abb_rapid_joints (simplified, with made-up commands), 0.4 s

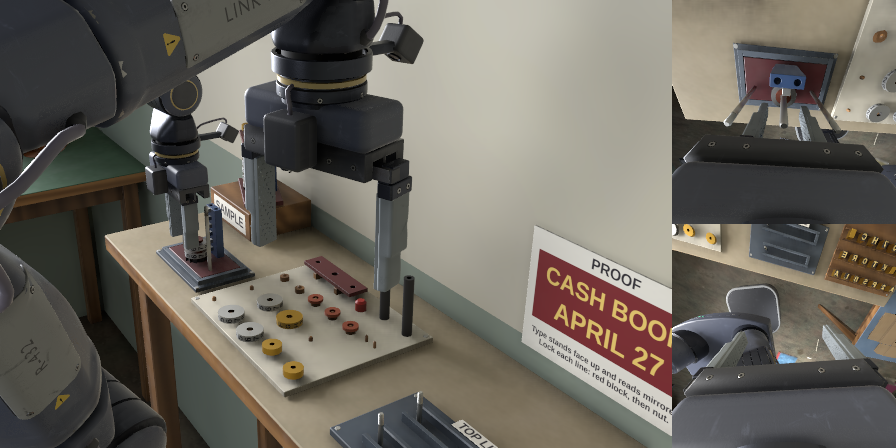R joints -5 -24 1 103 -20 102 3, 232 -306 300, 0 0 -100, 0 -100 0, 110. L joints -3 38 -1 83 -22 61 -5, 537 214 54, 0 -1 -100, -32 -95 1, 45. Torso joints 489. Camera -198 -657 567, 72 56 -41, 62 -79 0
T_ROB_R: MoveAbsJ [-5.2,-23.6,1.3,103.3,-19.8,101.9,2.6], v10, fine, tool0;
T_ROB_R: g_MoveTo 110.0;
T_ROB_L: MoveAbsJ [-3.4,38.1,-1.0,83.2,-21.8,61.3,-5.1], v10, fine, tool0;
T_ROB_L: g_MoveTo 44.6;
Set_torso [489.5];

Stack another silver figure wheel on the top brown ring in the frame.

T_ROB_R: MoveAbsJ [-5.2,-23.5,1.3,103.2,-19.8,102.0,2.6], v10, fine, tool0;
T_ROB_L: MoveAbsJ [-8.6,35.4,0.5,91.7,-23.4,58.3,3.6], v200, fine, tool0;
